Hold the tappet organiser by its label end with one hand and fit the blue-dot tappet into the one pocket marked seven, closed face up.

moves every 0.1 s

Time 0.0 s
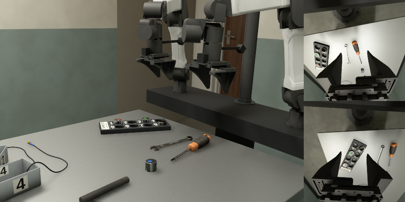C514 R514558552501600500560500420075 L555558503500600501560500420075

R500500500500500500489
R493502497499499501500 L494503494499501502500
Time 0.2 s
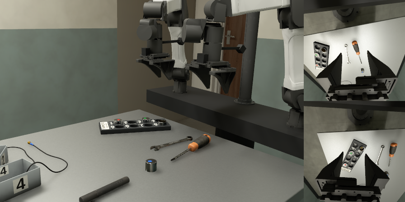C514 R513558552500600500560500420064 L555558502500600500560500420075

R483506493498498502490 L486507485497502504500
R473510488497497503500 L477512475496503507500
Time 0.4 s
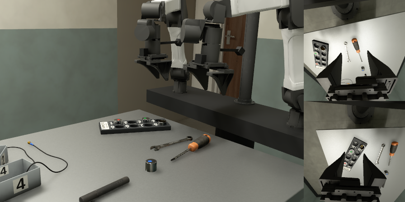C514 R510559551499600498561499421054 L552559499497600498558501419075

R465514485497496503489 L472515467495503508500
R460515482496495504500 L468516461494504510500
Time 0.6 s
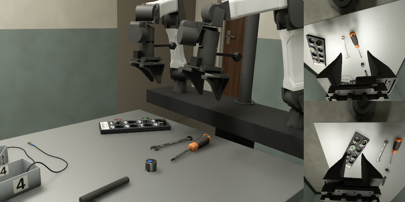C514 R503562548497600496564499423043 L546562493491599495556501417075

R458516481496494505489 L466516459493505510500
R457516481496494505500 L466516458493505510500
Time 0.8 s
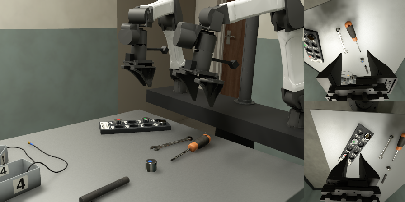C514 R496564545494600493566499425032 L541565487485599492554502416075

R456517482496494504489 L466517458493505510500
R455517482496494504500 L467519459493505511500
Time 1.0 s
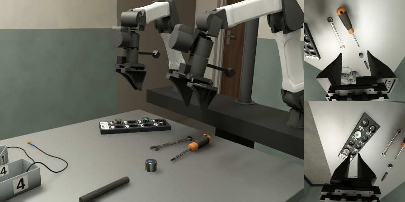C514 R486568541491599490570499428021 L532569477476596488550501414075

R456517482496494504490 L468521461493506511500
R458518481495493505500 L468521463493506511500
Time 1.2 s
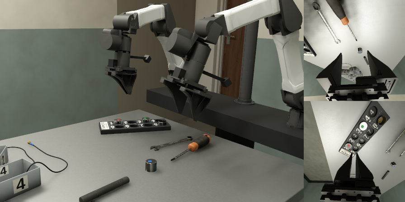C514 R479570538489599487572499431011 L527571472470594485548501412075

R459521483495493505489 L467521465494505510500
R464523486496494504500 L468523468495503508500
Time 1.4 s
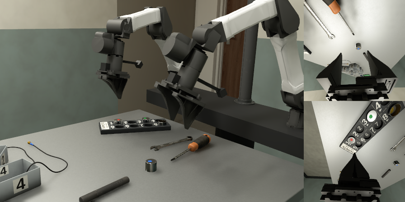C514 R470575534486597482576499435000 L519576463461590482544501410075

R470525488498496503500 L471525472497502506500
R477525490 L474524477498502504500
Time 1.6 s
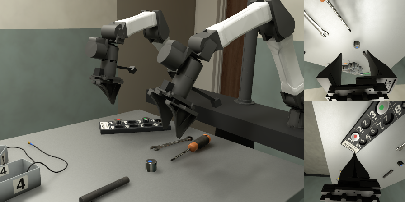C514 R464580532484597481578500437000 L514581458458588481543501410075

R483524492499499501500 L478520482498502504500
R489520496499499500500 L483515487498502503500
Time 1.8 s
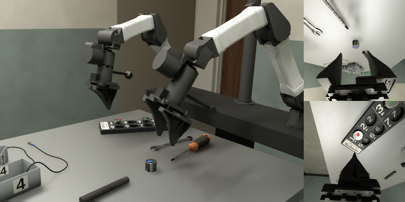C514 R462583531484597481578500437000 L510584456456588480542500409075

R493516499 L489510491
R496511501 L493506494
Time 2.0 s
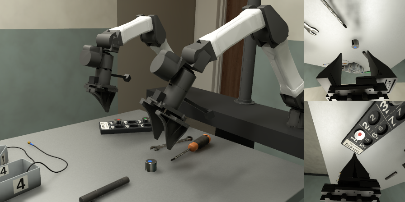C514 R460586530484597479578500438000 L508586454455587480541500409075

L497503497500500501500
hold
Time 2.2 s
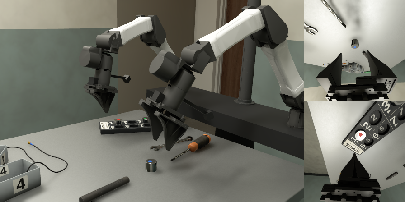C514 R460586531484596479578500438000 L507586454454587480541500409075

hold
hold
R497510495502497502500 L495509496500500500479
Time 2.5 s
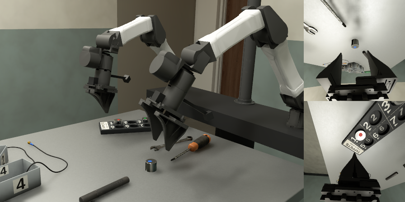C514 R460586531484596479578500438000 L507586454454587480541500409075

R494516490502496505500 L490517493
R492520489502496505500 L486523492500500499500
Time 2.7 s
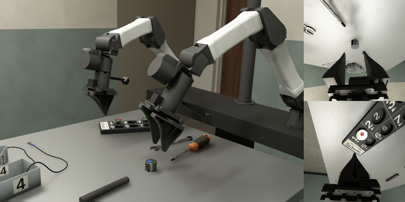C514 R459589529481596480580503440000 L506589453454586479541500409054

R494520491501497503500 L486525491
R497518493 L487522490
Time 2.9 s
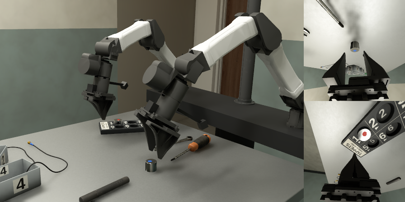C514 R458593527480596481581506441000 L503594451455587479541500409054

R500517497501499500500 L489518493
R503518501503500499500 L492513495
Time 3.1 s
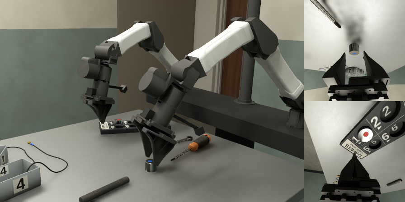C514 R457595526479596481581506442000 L501597450455587480541500409054

R506521506504500497500 L495510496499501499500
R509526510506500496500 L497506497
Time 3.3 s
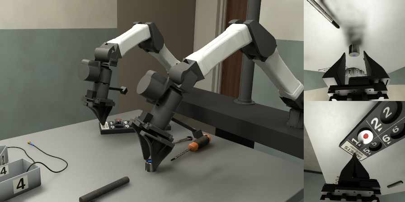C514 R457597527480596482581506442000 L500599450455587480541500409054

R513533514508499494500
R513535515508500493500
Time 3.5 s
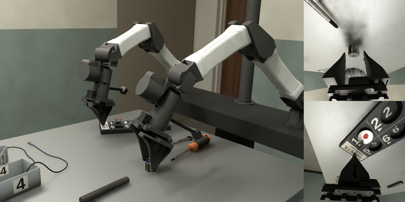C514 R458597527480596482581506442000 L499600449455587479541499409054

hold
hold
L501502499500500500460
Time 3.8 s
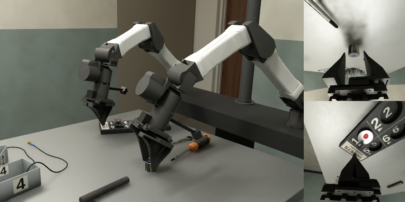C514 R458597527480596482581506442000 L499600449455587479541499409053

L501502499500500500460
L501503499500500499460
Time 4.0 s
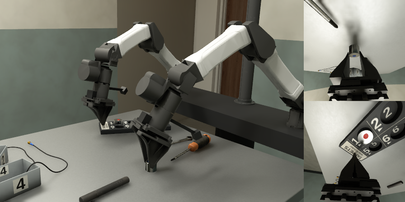C514 R458597527480596482581506442000 L499600449455587479541499409030

L501502499500500499490
L501502500500500499490
L501502500500500500490
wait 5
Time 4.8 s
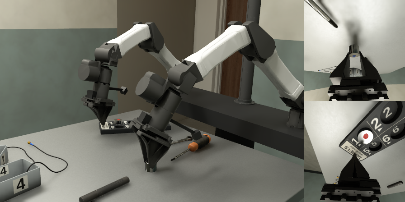C514 R458597527480596482581506442000 L499600449455587479541499409030

L504488504500501499500
L507473510500502499500
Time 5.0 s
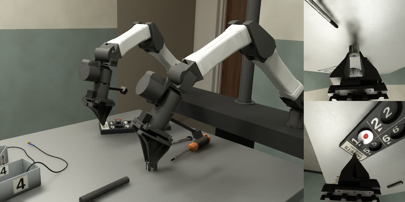C514 R458597527480596482581506442000 L500598450456587480540499408030

L508459518
L504454528500503501500
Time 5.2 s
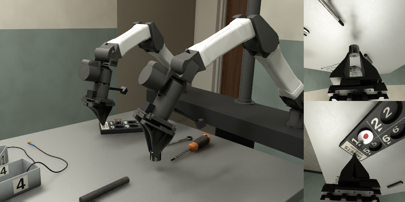C514 R458597527480596482581506442000 L502590454457588481539499408030

L499462535500509501500
L497475539500515501500
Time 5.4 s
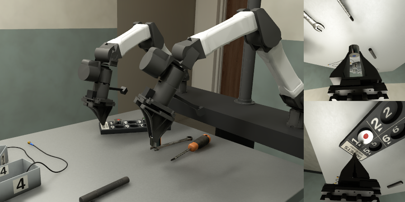C514 R458597527480596482581506442000 L502584461454588484532499405030

L495488546499519501500
L494495553499520501500
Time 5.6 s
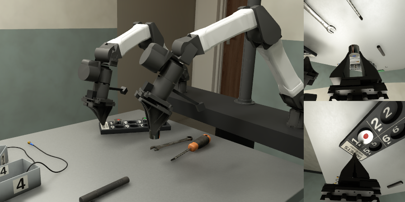C514 R458597527480596482581506442000 L501583470453587490520499402030

L492496559500520501500
L491495561500519501500
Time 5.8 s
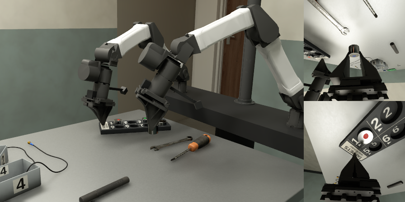C514 R458597527480596482581506442000 L500583482452588497506500400030

L492495560500519501500
L493497558500520500500
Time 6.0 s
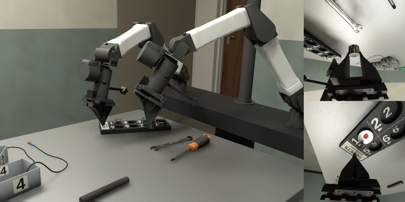C514 R458597527480596482581506442000 L498583494452588503493499400030

L494500554500519501500
L495502549500517501500
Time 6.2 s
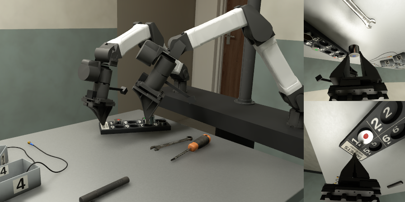C514 R458597527480596482581506442000 L498583504452587509481499402030

L498509548500512500500
L500514548500509499500
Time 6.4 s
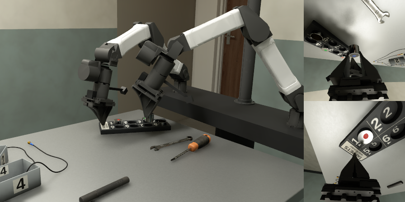C514 R458597527480596482581506442000 L498584513453588512473500404030

L501515543500506500500
L501514536500505500500
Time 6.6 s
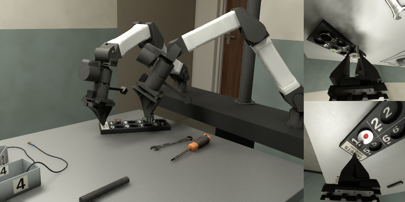C514 R458597527480596482581506442000 L498587522454588514469500405030

L501511526500503500500
L500508517500502500500
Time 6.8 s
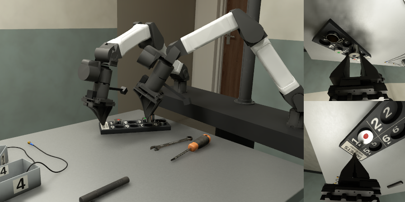C514 R458597527480596482581506442000 L498589526454588515468500405030

L500504509
L500502503
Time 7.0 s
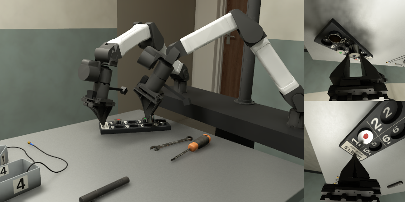C514 R458597527480596482581506442000 L498589527455588516467500406030

hold
hold
hold
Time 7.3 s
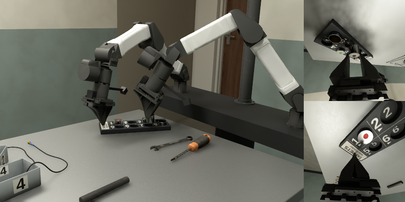C514 R458597527480596482581506442000 L498589528455588516467500406030

L497503503497500502500
L495505506494500504500
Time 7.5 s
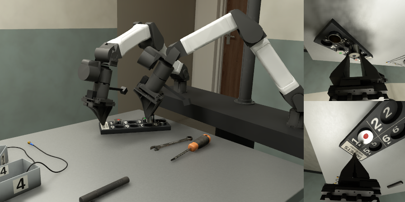C514 R458597527480596482581506442000 L498590528454588515467499406030

L494506508493500505500
L494506507493501505500
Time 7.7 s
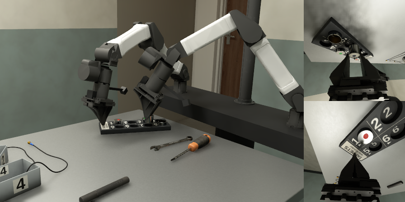C514 R458597527480596482581506442000 L497591529451587511467493406030

L496508506493501504500
L499510505493500503500
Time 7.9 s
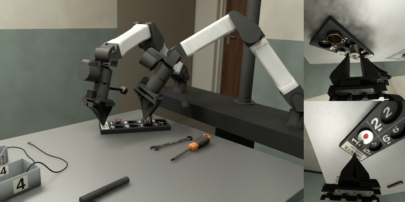C514 R458597527480596482581506442000 L496592530449585507466488407030

L501511504495500501500
L502510503497500500500
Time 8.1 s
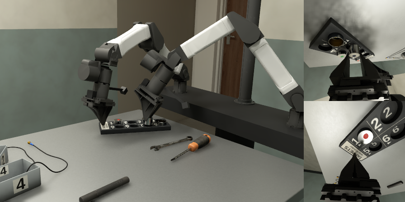C514 R458597527480596482581506442000 L497593531448585504467484407030

L502507505
L504505507
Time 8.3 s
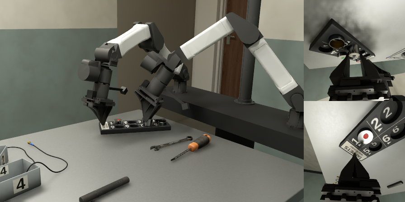C514 R458597527480596482581506442000 L497594532448585503467483407030

L505506508500501498500
L506507507501501498500
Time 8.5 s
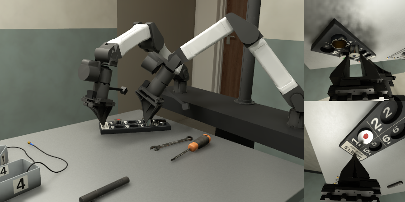C514 R458597527480596482581506442000 L497595533447585503467483407030

L505506507504501497500
L505505506507501495500
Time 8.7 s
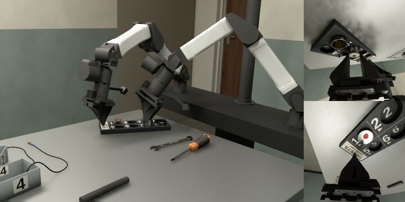C514 R458597527480596482581506442000 L497595533447585504467484407030

L506505505509501494500
L506506505511501494500
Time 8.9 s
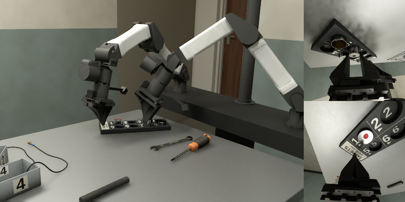C514 R458597527480596482581506442000 L497595533449586508467489406030

L505507502510500495500
L504510501509500495500
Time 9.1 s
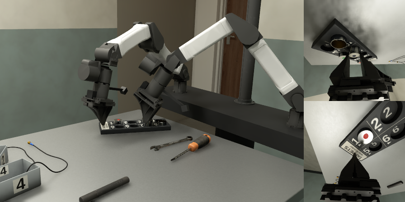C514 R458597527480596482581506442000 L497596532451586513467495406030

L505513499505500495500
L507514499
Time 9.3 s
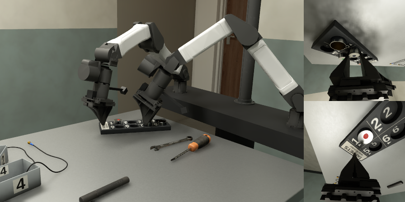C514 R458597527480596482581506442000 L497597532452586516466499406030

L508513498500499496500
L508513499500499496500
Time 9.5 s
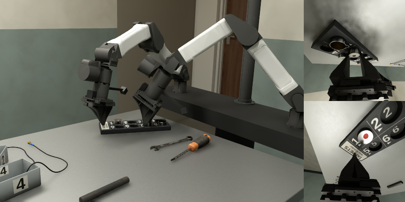C514 R458597527480596482581506442000 L497597532452586517467500406030

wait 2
L508513498
L508514497
L510516497499499495500
L511518497498499494500
